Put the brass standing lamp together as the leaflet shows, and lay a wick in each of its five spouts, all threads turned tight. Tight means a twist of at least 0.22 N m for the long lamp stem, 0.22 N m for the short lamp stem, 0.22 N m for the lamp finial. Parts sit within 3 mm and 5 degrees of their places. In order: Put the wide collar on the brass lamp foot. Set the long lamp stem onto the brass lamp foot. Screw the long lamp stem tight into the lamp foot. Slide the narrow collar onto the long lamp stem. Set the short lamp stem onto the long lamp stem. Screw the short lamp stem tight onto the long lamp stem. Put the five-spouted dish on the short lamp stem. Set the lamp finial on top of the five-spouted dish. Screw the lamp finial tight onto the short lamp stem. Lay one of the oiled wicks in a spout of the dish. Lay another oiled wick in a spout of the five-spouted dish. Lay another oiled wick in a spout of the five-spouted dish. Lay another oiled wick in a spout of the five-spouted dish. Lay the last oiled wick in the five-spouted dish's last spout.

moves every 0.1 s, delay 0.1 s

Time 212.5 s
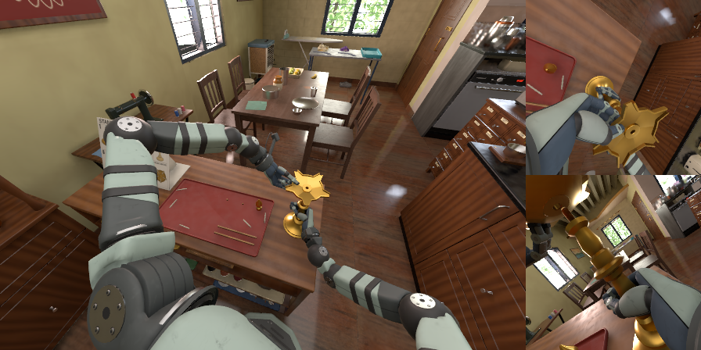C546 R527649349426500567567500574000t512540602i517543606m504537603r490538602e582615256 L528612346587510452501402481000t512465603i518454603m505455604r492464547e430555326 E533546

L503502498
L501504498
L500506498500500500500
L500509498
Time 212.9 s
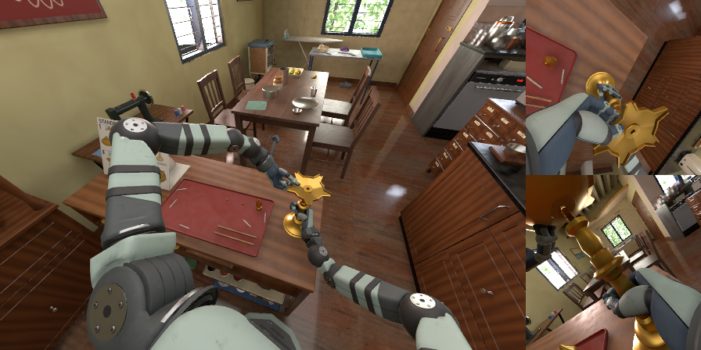C546 R527649349426500567567500574000t512540602i517543606m504537603r490538602e581615256 L529614346588508453503401488000t512465603i518454603m505455604r492464547e432556327 E533546

L501510498
L500509498
L500505498
hold
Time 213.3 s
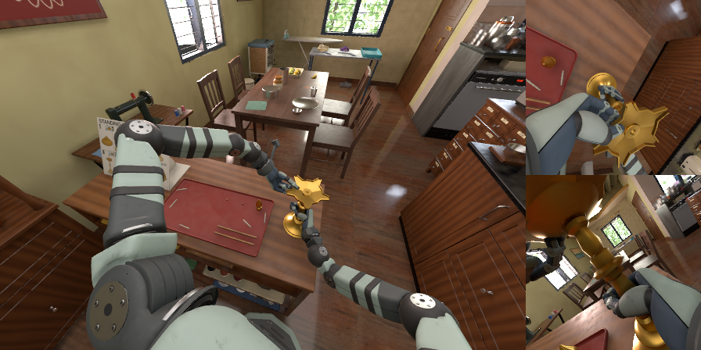C546 R527649349426500567567500574000t512540602i517543606m504537603r490538602e581615256 L529619346588508453503401488000t512465603i518454603m505455604r492464547e433558328 E533546

hold
hold
Lt500492497i500505498m500505497
Lt499500500i500501500m500501500
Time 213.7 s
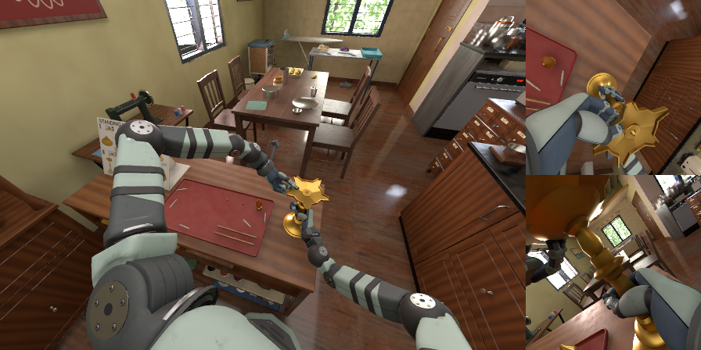C546 R527649349426500567567500574000t512540602i517543606m504537603r490538602e581615256 L529619346588508453503401488000t512465603i519454603m505455604r492464547e433558328 E533546

Lt500501500i500499500m500499500
hold
Lt500500499i500499500m500499500
Lt500501500i500499500m500499500
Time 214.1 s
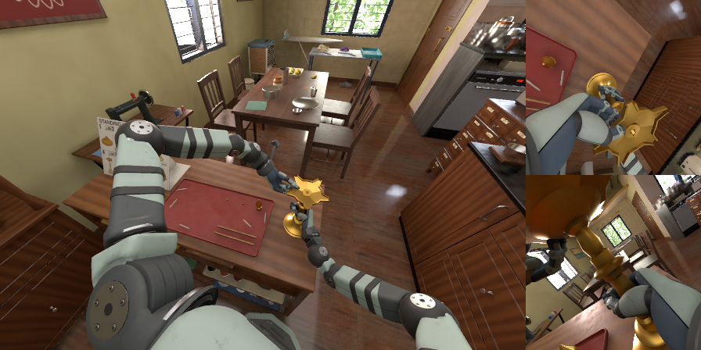C546 R527649349426500567567500574000t512540602i517543606m504537603r490538602e582615256 L529619346588508453503401488002t512467603i519452604m505453604r492464547e433558328 E533546

Lt500505500i500495500m500495500
Lt500511501i500488501m500488500r500501504
Lt500513501i500484501m500485500
Li501490501m500491501r500500505
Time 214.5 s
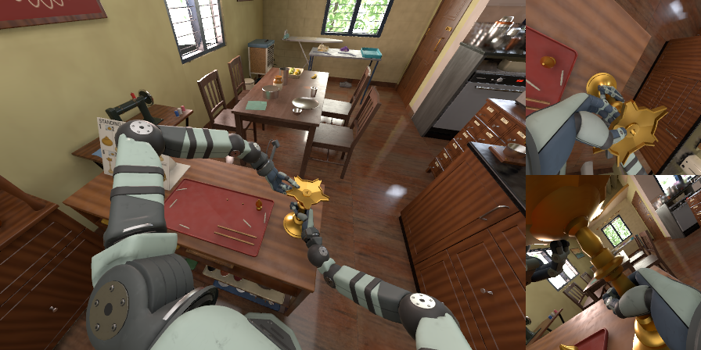C546 R527649349426500567567500574000t512540602i517543606m504537603r490538602e582615256 L529619346588508453503401488017t512474604i519444604m505445604r492465549e433558328 E533546

Lt501506501i501497501r500501505
Li501502500
Lr500501503
hold
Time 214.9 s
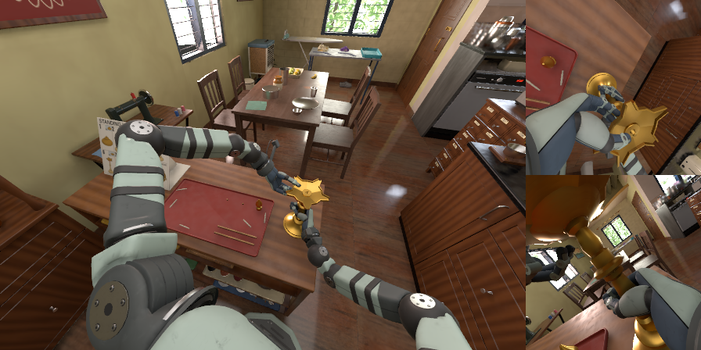C546 R527649349426500567567500574000t512540602i517543606m504537603r490538602e581615256 L529619346588508453503401489031t513482605i520439605m505439605r492466555e433558328 E533546

Li500501500
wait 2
L489498504
L478497509500501501500t500501499i500498500m500499500
L469499508502503504500t500505499i500495500m500496500
L467501503504507508500t500507500i500493500m500493500e495490495
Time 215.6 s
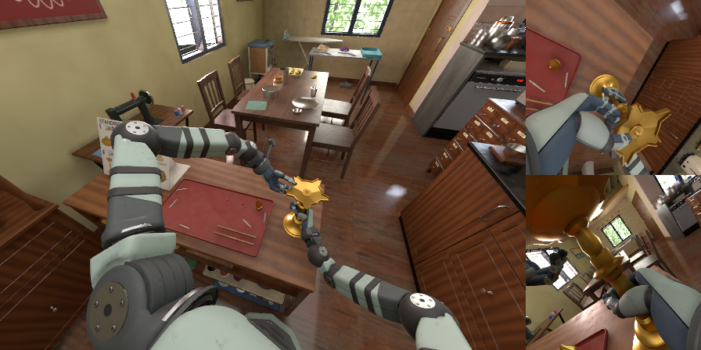C546 R527649349426500567567500574000t512540602i517543606m504537603r490538602e581615256 L524618348588509453503401489031t513482605i520439605m505439605r492466555e430558327 E533546

L466505494508515515500e509479496
L466508487512522521500
L467508487515526523500
L470507490517528521500t500501500
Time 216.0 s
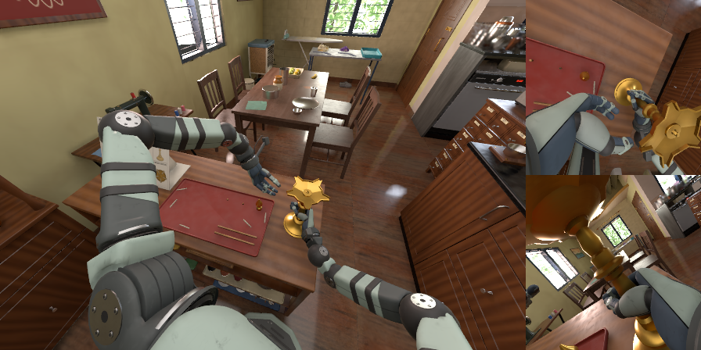C546 R527649349426500567567500574000t512540602i517543606m504537603r490538602e582615256 L508622346569535437522407472044t513489605i520433605m505432605r492466555e436545323 E533546

L474506493518530518500
L477505496518530516500
L480504499518530514500
L482503500519530511500
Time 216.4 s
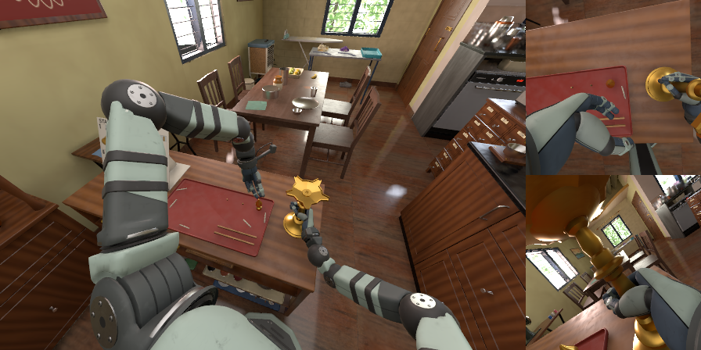C546 R527649349426500567567500574000t512540602i517543606m504537603r490538602e582615256 L495626344527566430524425439045t513489605i520432605m505432605r492466555e449532319 E533546

L484502500520531508500
L484502501521531506500
L485501502522531504500e498487489
L488501503522531502500e490491491
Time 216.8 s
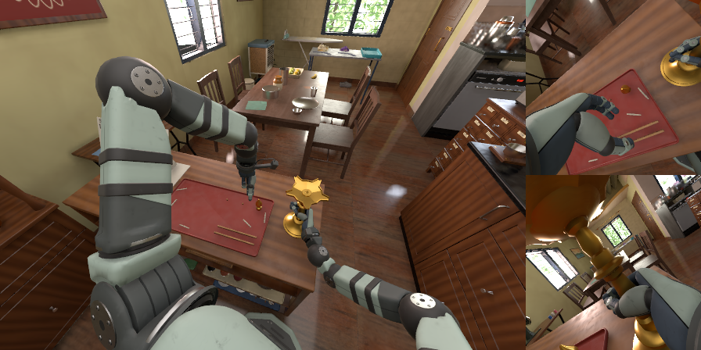C546 R527649349426500567567500574000t512540602i517543606m504537603r490538602e581615256 L487628346490586449497449414045t513489605i520432605m505432605r492466555e452525313 E533546

L490503504523530499500e484495493
L492505505523529497500e477500496
L496506506523528494500
L500509508523527492500
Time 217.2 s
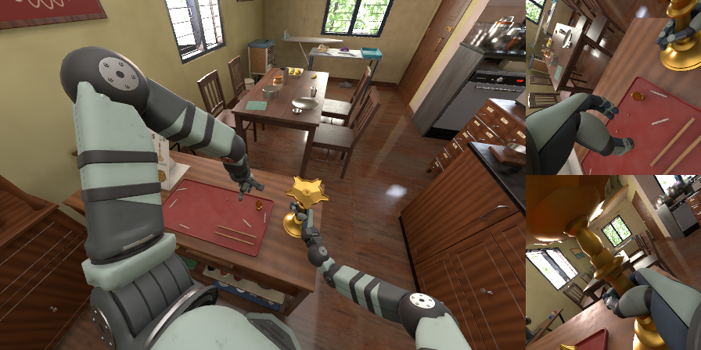C546 R527649349426500567567500574000t512540602i517543606m504537603r490538602e581615256 L483631350478597488458479412045t513489605i520432605m505432605r492466555e442525311 E533546

L507514509521522491500
L513518510518517491500
L518520511517512491500
L521522511517509490500
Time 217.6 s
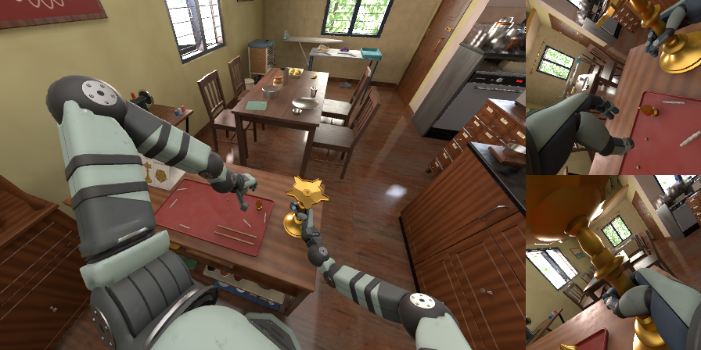C546 R527649349426500567567500574000t512540602i517543606m504537603r490538602e582615256 L487637355493598521433511427045t513489605i520432605m505432605r492466555e429539318 E533546

L522525509515507491500
L518527509513505492500
L511527505508503495500
L505525502
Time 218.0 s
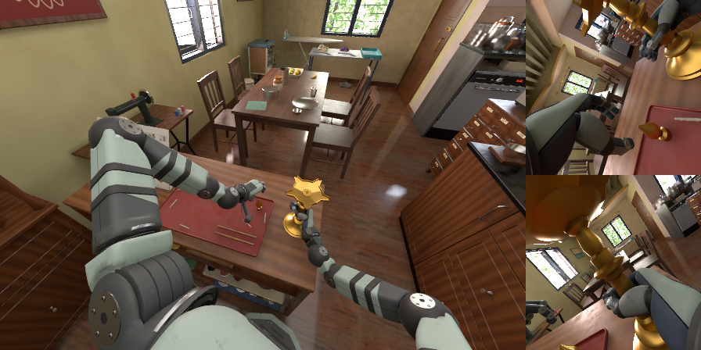C546 R527649349426500567567500574000t512540602i517543606m504537603r490538602e582615256 L495648360506592540430532437045t513489605i520432605m505432605r492466555e427560326 E533546

L503516499
hold
hold
hold
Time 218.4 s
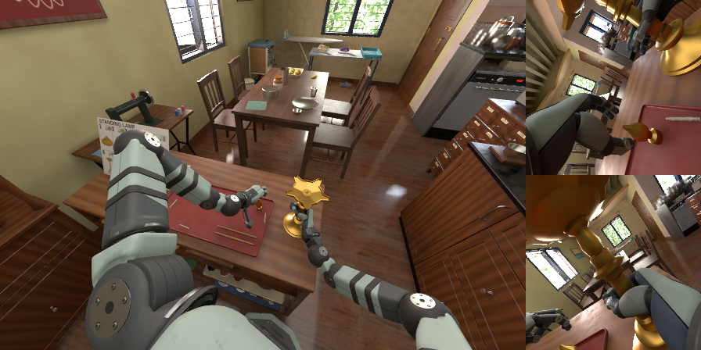C546 R527649349426500567567500574000t512540602i517543606m504537603r490538602e582615256 L496653361507591541430534438045t513489605i520432605m505432605r492466555e429563328 E533546

L501507500
L502515502
L501517501
L501516499
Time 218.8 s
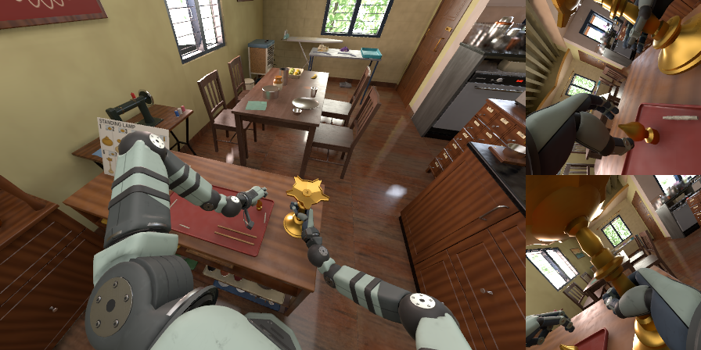C546 R527649349426500567567500574000t512540602i517543606m504537603r490538602e582615256 L496657362508591541430534438045t513489605i520432605m505432605r492466555e431566329 E533546

L500514498
L500513498
hold
L500502499501500500500
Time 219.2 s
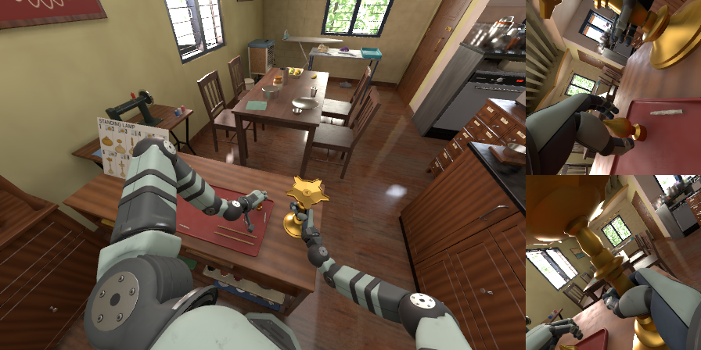C546 R527649349426500567567500574000t512540602i517543606m504537603r490538602e582615256 L496663362508591541430534438045t513489605i520432605m505432605r492466555e434570331 E533546

hold
Lt500498500i500502500m500502500
Lt500495500i500505500m500505500
hold
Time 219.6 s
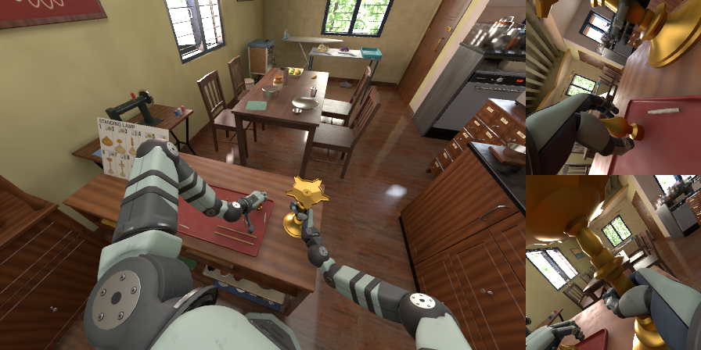C546 R527649349426500567567500574000t512540602i517543606m504537603r490538602e582615256 L496664362508591541430534438043t513489605i520433605m505433605r492466555e435571331 E533546

Lt500495500i500505500m500505500
Lt500496500i500505500m500505500
Lt500496500m500505500
Lt500500499i500504500m500505500
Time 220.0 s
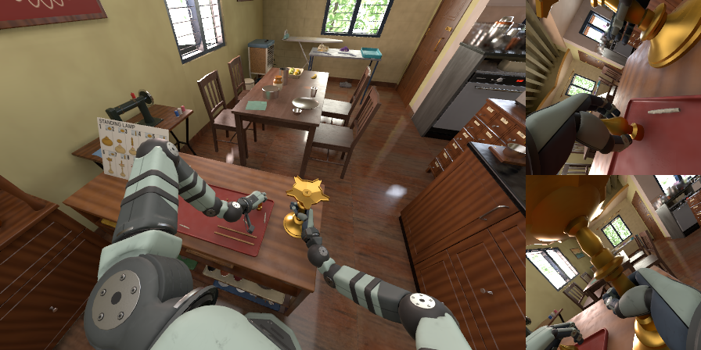C546 R527649349426500567567500574000t512540602i517543606m504537603r490538602e582615256 L496664362508591541430534438032t513484605i520440605m505439605r492466555e435571331 E533546

Lt500501500i500504500m500505500
Lt500501500i500504500m500505500
Li500504500m500505500
Li500505500m501505500
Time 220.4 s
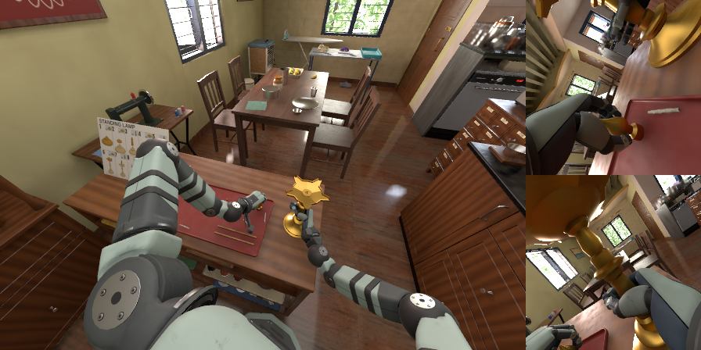C546 R527649349426500567567500574000t512540602i517543606m504537603r490538602e582615256 L496664362508591541430535438027t513485605i520445605m505446606r492466555e435571331 E533546

Lt500496500i500501500m500501500
Lt501489498i499503499m500503498r500500499
Lt501483497i499505498m500506497r500500497
L500499498t501483496i499507498m500507497
L501495499t501483496i499509498m500509497
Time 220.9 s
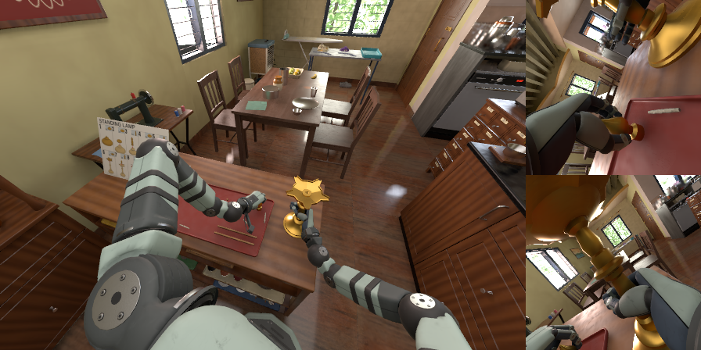C546 R527649349426500567567500574000t512540602i517543606m504537603r490538602e582615256 L496664362508591541430534438024t513482605i520445605m505446605r492466554e435571331 E533546

L501489499r500500498
L501485499r500500498
L500483498r500500498
L500480498e489487494
